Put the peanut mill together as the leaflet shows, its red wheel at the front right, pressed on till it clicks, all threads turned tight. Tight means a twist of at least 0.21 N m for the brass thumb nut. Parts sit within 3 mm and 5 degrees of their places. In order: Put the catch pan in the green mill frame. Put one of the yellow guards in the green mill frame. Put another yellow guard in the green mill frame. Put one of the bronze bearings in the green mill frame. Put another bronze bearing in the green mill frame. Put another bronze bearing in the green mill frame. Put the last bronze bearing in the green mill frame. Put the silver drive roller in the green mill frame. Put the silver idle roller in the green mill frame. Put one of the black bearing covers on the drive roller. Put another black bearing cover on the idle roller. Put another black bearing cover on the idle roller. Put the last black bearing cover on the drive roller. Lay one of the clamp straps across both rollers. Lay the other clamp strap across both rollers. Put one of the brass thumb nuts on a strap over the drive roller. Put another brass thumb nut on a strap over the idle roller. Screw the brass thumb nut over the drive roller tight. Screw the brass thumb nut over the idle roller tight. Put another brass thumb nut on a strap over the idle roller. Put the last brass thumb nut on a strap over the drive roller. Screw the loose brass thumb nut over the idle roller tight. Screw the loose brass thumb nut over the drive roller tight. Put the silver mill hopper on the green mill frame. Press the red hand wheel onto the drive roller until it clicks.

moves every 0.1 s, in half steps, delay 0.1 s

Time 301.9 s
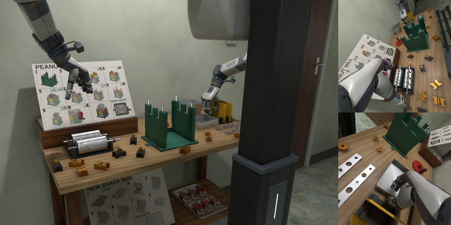C516 R563607617514598510421517441022t515528624i523566625m506565625r490540566l478539560e608520566 L422556493500600500462500408096t515512623i521394624m504394625r487393622l472396602e427465404

R502544504
R500544500
R501536502
R500522500
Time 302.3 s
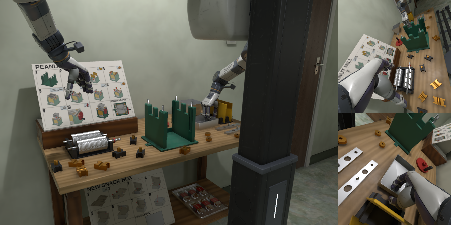C516 R563616617514599510421517441022t515528624i523566625m506565625r490540566l478539560e595519567 L422556493500600500462500408096t515512623i521394624m504394625r487393622l472396602e427465404

hold
L500500500
Rt500506500i500495500m500495500
hold
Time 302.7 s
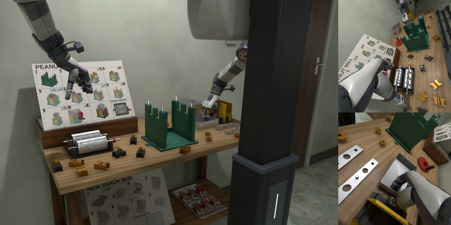C516 R563617617514599510421517441022t515529624i523566625m506565625r490540566l478539560e593519568 L422556493500600500462500408096t515512623i521394624m504394625r487393622l472396602e427465404

Rt500506500i500494500m500495500
Rt500505500i500494500m500495500
Rt500505500i500494500m500495500
Rt500505500i500494500m500495500
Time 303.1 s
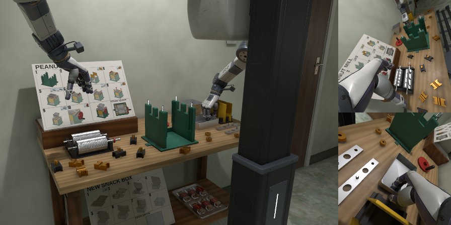C516 R563617617514598510421517441005t515537625i524557626m506557625r490540566l478539560e593519568 L421556493500600500462500408096t515512623i521394624m504394625r487393622l472396602e427465404

Rt500505500i500494500m500495500
Rt500505500m500495500
Rt501515494i498492496m500493496r500500499l501500499
Rt504530484i496485492m499487491r500500497l501500497
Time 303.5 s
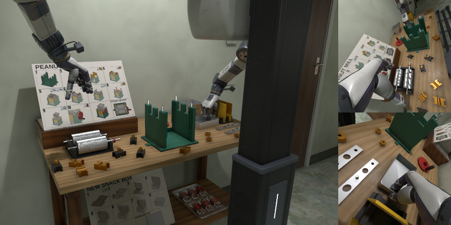C516 R563617617514598510421517441000t515539625i524553626m506554626r490540566l479539559e593519568 L422556493500600500462500408096t515512623i521394624m504394625r487393622l472396602e427465404

R500500500t506541474i495480488m498482487
R497486497498500505500t506539476i495480490r500500497l501500497
R496472495495500509500t506539476i496480490m498482489r500500497l501500498
R495456494491500513500l500500498
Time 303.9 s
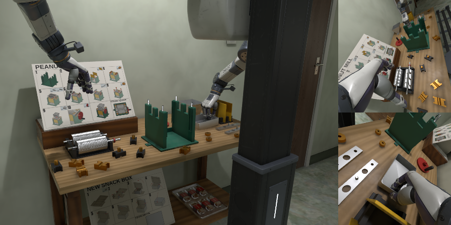C516 R563615617511599509420514441000t516541624i524553625m507553624r490540562l479539556e597520567 L421556493500600500462500408096t515512623i521394624m504394625r487393622l472396602e427465404

R490442493488500517500r500500497l500500498
R491436495489500514500
R494436496492500510500t506537478i496478489r500501497l500501498
R497444497
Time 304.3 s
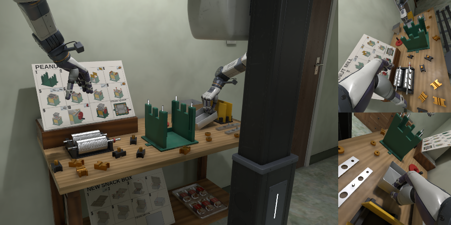C516 R561605616503600502420504441000t516543623i523554626m507554625r490540559l479539554e604520566 L422556493500600500462500408096t515512623i521394624m504394625r487393622l472396602e427465404

R499458498t505535479i495477488m497480487r500501498l500501498
R502478499
R500492500
Ri494478489r500501499l500501499
